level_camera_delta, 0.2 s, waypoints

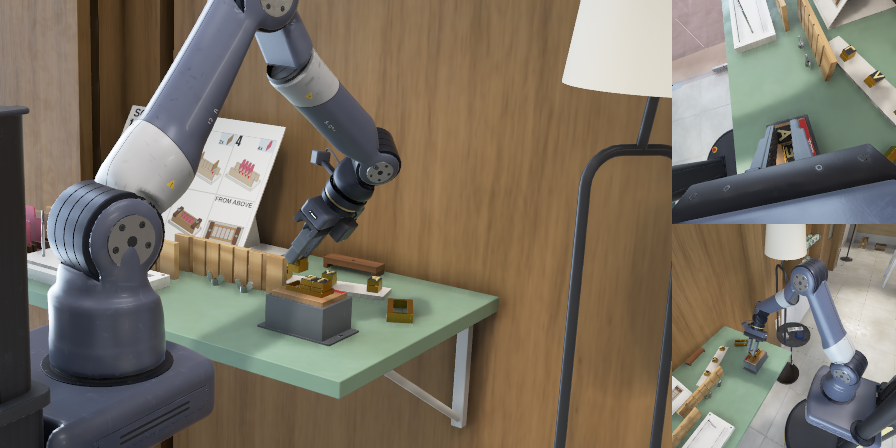R -43 455 1642, -50 79 34, 56 0 83, 21. Base. Camera 580, 1 24 97, 100 -4 0

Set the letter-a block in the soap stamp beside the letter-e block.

R500518500500500500479 B500501500
